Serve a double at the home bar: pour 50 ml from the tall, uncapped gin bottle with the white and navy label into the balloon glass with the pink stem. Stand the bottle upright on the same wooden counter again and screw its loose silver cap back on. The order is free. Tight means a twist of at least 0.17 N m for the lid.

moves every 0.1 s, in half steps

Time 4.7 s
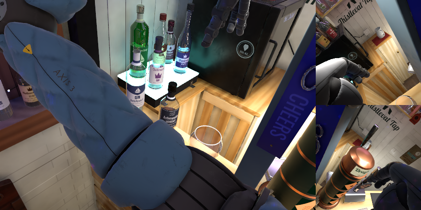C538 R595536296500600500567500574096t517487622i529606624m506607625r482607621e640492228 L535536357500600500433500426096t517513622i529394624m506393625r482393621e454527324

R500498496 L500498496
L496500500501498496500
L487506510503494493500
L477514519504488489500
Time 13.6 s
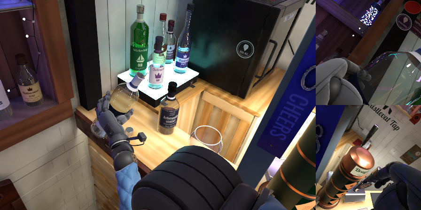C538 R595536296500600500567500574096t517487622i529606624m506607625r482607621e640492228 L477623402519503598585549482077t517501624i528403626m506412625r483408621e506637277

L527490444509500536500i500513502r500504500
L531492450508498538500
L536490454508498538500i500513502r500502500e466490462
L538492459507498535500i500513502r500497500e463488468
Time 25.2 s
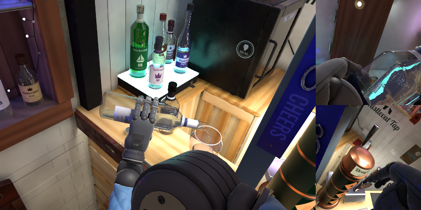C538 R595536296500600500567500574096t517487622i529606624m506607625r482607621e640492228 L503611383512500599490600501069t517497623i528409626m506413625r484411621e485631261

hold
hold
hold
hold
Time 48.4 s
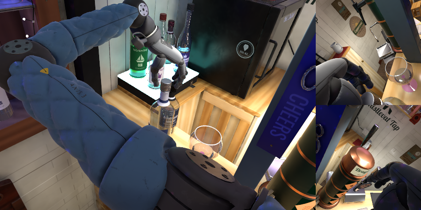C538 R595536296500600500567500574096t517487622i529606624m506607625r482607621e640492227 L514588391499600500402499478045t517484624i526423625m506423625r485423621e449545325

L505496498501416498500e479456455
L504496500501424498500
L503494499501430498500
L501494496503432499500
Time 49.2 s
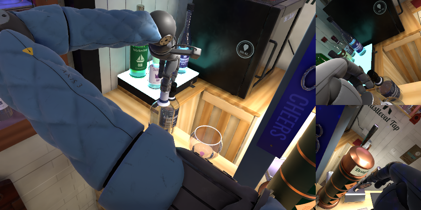C538 R595536296500600500567500574096t517487622i529606624m506607625r482607621e640492228 L515588391500600500479500402045t517484624i526423625m506423625r485423621e447534319

L499494502503426499500e521542549
L501498498500462500500
L500496494500488500500
L499496493500498500500
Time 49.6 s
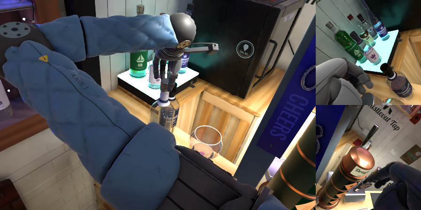C538 R595537296500600500567500574096t517487622i529606624m506607625r482607621e640492228 L515587392500600500514500401045t517484624i526423625m506423625r485423621e450539326

hold
L498498495t500495500i500505500m500505500r500504500
L493500495t501491499i500505499m500503499
L491498496t500498500i500502500m500501500r500502500
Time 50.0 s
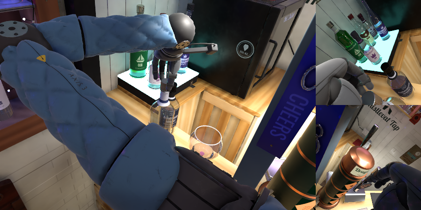C538 R595536296500600500567500574096t517487622i529606624m506607625r482607621e640491228 L514587391500600500513500401037t517479623i526427625m506426624r485426621e450538325

Lt500495500i500503500m500502500r500501500
Lt501486497i499509498m500505499
Lt500499500i500501500m500501500
Lt500505501i500497501
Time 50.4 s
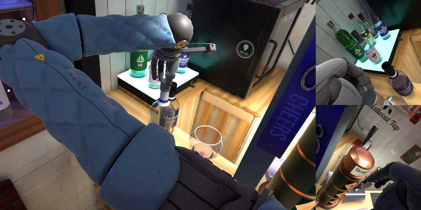C538 R595536296500600500567500574096t517487622i529606624m506607625r482607621e640492228 L514587391500600500513500401028t517474623i526430624m506429624r485427621e449538324

Lt500507501
Li500499500
Lt500495500i499506500m500505500r501506500
hold
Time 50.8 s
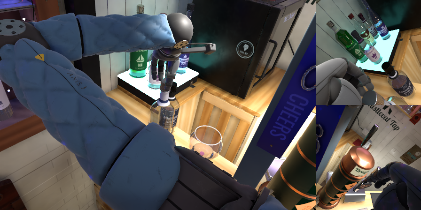C538 R595536296500600500567500574096t517487622i529606624m506607625r482607621e640492228 L514587391500600500513500401034t517479624i526429625m506428624r485429621e449538324

Lt500494500i499506500m500505500r501506499
Lt500500499i500501499m500505500r501506499
Lm500505500r500506500
Lt500493499i499506499m500501500
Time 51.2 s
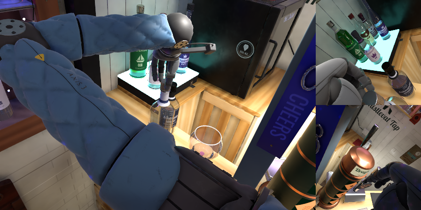C538 R595536296500600500567500574096t517487622i529606624m506607625r482607621e640492228 L514587391500600500513500401028t517477623i526431625m506434625r486437621e449538324

Lt502479495i499513497m500503498
Lt503471491i499517495m500505497
L500498494i499517495m500507497
L500502496i498519494
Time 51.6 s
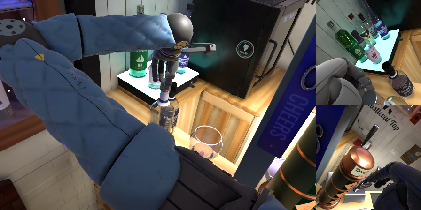C538 R595536296500600500567500574096t517487622i529606624m506607625r482607621e640491228 L514587391500600500513500401024t516473623i525432625m506434624r486439621e449538324

L500506496500508500500t504474491
L498508495499522502500t505472490i498520494m500508497
L498510495499532502500t505468488i498522493m500509497
L497512497498536499500t506465485i498524491m500510496
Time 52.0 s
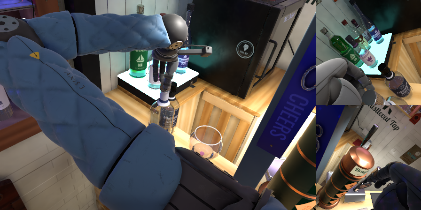C538 R595536296500600500567500574096t517487622i529606624m506607625r482607621e640491228 L514588391500600501499501400023t516472623i525432625m506434624r486439621e448535321

L497514497498538499500t506466486i498525491
L497514497497536501500
L500514496497536501500
L500514496497536501500
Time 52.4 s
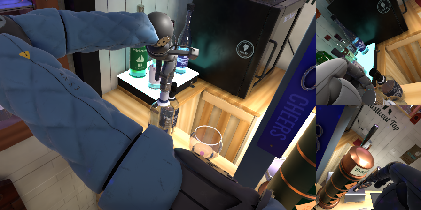C538 R595536296500600500567500574096t517487622i529606624m506607625r482607621e640492228 L514588391501600501471501404023t516472623i525432625m506434624r486439621e446533317

L497514497499538502500
L497514497499538502500
L498514495497536501500
L500514496497536501500
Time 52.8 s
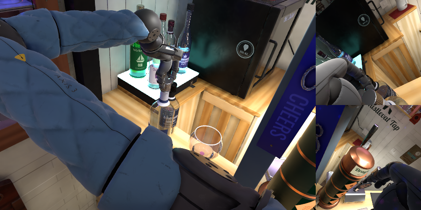C538 R595536296500600500567500574096t517487622i529606624m506607625r482607621e640492228 L513588391501600501446502416023t516472623i525432625m506434624r486439621e445534316

L499514497497536501500
L498514495497538501500
L498514495499538504500
L500514496499538504500
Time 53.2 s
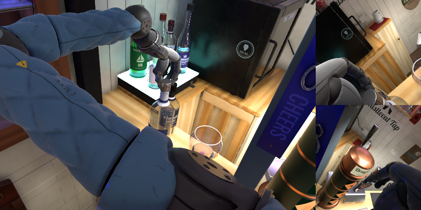C538 R595536296500600500567500574096t517487622i529606624m506607625r482607621e640492228 L513588392501600501425501434023t517472623i525432625m506434624r486439621e445538317

L500514496497538501500
L498514495497538501500
L498514495499536502500
L500512496499536502500
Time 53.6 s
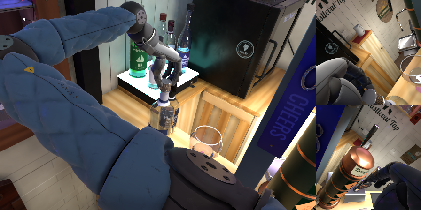C538 R595536296500600500567500574096t517487622i529606624m506607625r482607621e640492228 L513588392501600501410502457023t519472623i525431625m506434623r486439621e446543321

L500512496499534504500
L500514496499534504500
L500512496499534502500
L498512495499532502500
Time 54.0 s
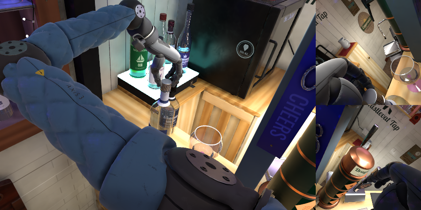C538 R595536296500600500567500574096t517487622i529606624m506607625r482607621e640492228 L513588392501600501402501480022t521472623i525431625m506435623r486439621e448547326

L498512495499528502500t499467486
L500512496499526502500
L500512496499526502500
L500512496499524504500
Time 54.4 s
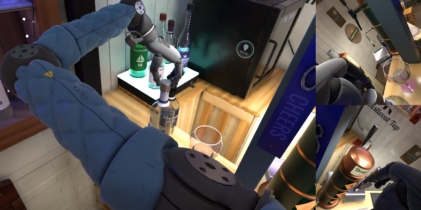C538 R595536296500600500567500574096t517487622i529606624m506607625r482607621e640492228 L513588392502600501400502499022t521472623i525431625m506435623r486439621e451550330

L500512496499518504500
Lt498467486m500508497
L500512496
hold
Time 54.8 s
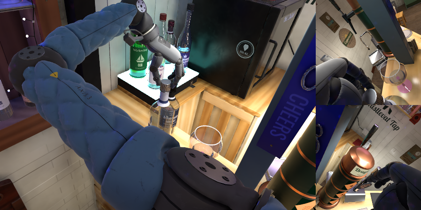C538 R595536296500600500567500574096t517487622i529606624m506607625r482607621e640492228 L513588392501600500400501505022t520472623i525431625m506434623r486439621e452551331

hold
L501506496t498481494i499515496m500505499
L503500497t500498500i500501500m500501500
Lt501501500i500499500m500499500r500499500
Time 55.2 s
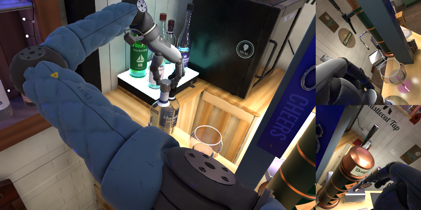C538 R595536296500600500567500574096t517487622i529606624m506607625r482607621e640492228 L514588392500600500400500506024t519473623i526431625m506434624r486439621e453551332

Lt501501500i500499500m500498500r500498500
Lt500501500i500498500r500497500
L500498494t500501500i500498500m500497500r500497500
L500486496502496501500t498508499i501493499m500492500r499490500
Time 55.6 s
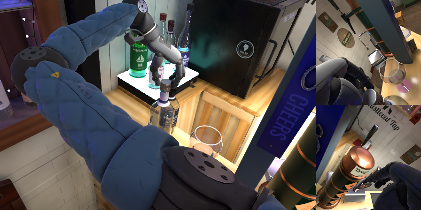C538 R595536296500600500567500574096t517487622i529606624m506607625r482607621e640492227 L513588392500600500400500506029t520476623i526428625m506432624r486436621e453551332

L501474496502490501500t497515499i501489499m500486500r499487500
L500460496501482498500t497517500i501486500m500483501r498482500
L499450493501476498500t498517501i501485500m500482501r498480500
L500444485500472500500t499515501i501486500m500484500r498481500
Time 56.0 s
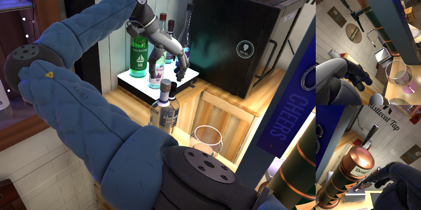C538 R595536296500600500567500574096t517487622i529606624m506607625r482607621e640491227 L513581392500600500400500493065t517494623i527412625m506412625r484416622e451549330

L501442477500470500500m500491500
L501446466500470500500
L500452457500468500500
L500458457500472500500
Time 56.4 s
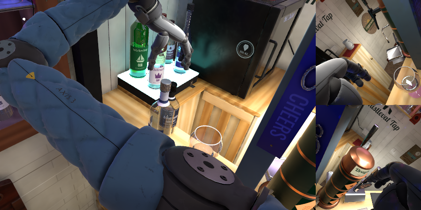C538 R595536296500600500567500574096t517487622i529606624m506607625r482607621e640491227 L513569385500600500405500470084t517504624i528404625m506403625r483404621e446545322

L502464464500478500500
L500472472500482500500
L499482480500488500500
L501490487501494498500
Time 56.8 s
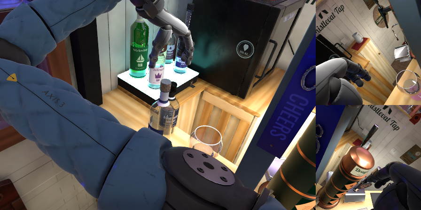C538 R595536296500600500567500574096t517487622i529606624m506607625r482607621e640492228 L513564380499600500410500456084t517504624i528404625m506403625r483404621e444541317

L500494494e501504503
hold
hold
hold
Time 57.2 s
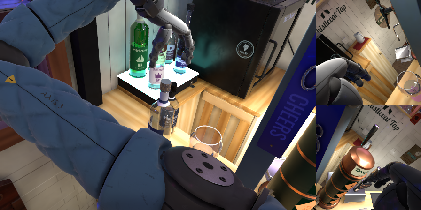C538 R595536296500600500567500574096t517487622i529606624m506607625r482607621e640492228 L513563379500600500410500456084t517504624i528404625m506403625r483404621e444542317

hold
hold
hold
hold
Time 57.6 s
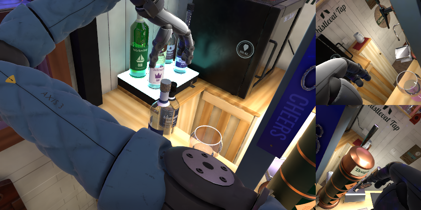C538 R595536296500600500567500574096t517487622i529606624m506607625r482607621e640492228 L513563379500600500410500456084t517504624i528404625m506403625r483404621e444542317

L500498496500500500500
hold
hold
L501496496
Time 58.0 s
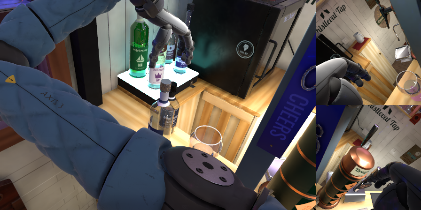C538 R595536296500600500567500574096t517487622i529606624m506607625r482607621e640492228 L513564379500600500410500456084t517504624i528404625m506403625r483404621e444542317

hold
hold
hold
hold
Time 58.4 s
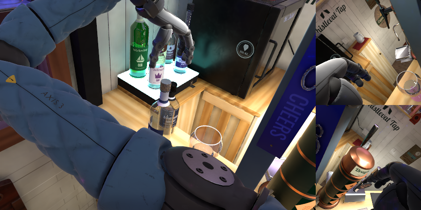C538 R595536296500600500567500574096t517487622i529606624m506607625r482607621e640492228 L514563379500600500410500456084t517504624i528404625m506403625r483404621e444542317

done
